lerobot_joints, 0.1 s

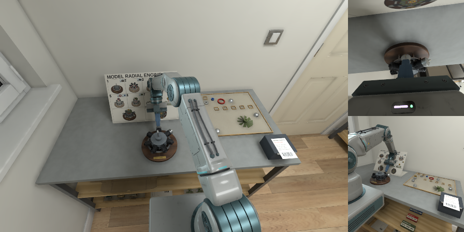R joints -11 66 11 60 0 89 19, 569 184 79, -59 -1 -81, -1 -100 2, 0. Torso joints 518. Base. Head -5 48. Camera 2 142 768, 67 -6 -74, -9 -100 0
{"j1.pos": -10.8, "j2.pos": 65.8, "j3.pos": 11.2, "j4.pos": 60.3, "j5.pos": 0.3, "j6.pos": 89.2, "j7.pos": 19.4, "grip.pos": 0, "t1.pos": 517.9, "forward.pos": 0.0, "left.pos": 0.0, "turn_left.pos": 0.0, "pan.pos": -4.9, "tilt.pos": 47.9}

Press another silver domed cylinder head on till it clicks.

{"j1.pos": -10.9, "j2.pos": 66.3, "j3.pos": 11.3, "j4.pos": 63.0, "j5.pos": 0.6, "j6.pos": 87.6, "j7.pos": 19.5, "grip.pos": 0, "t1.pos": 516.6, "forward.pos": 0.0, "left.pos": 0.0, "turn_left.pos": 0.0, "pan.pos": -4.9, "tilt.pos": 48.0}
